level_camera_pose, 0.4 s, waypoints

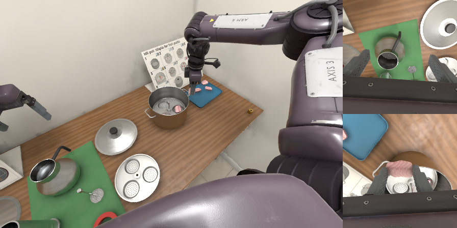R 105 440 509, 0 100 0, -3 0 -100, 46. L -465 341 238, 0 100 0, 93 0 36, 110. Base. Camera 623, 0 79 62, 100 0 0
R526610377500600500497500400046 L384585310500600500593500536110 B500500500

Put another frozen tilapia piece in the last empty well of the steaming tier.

R512610378500600500572500430036 L384585309
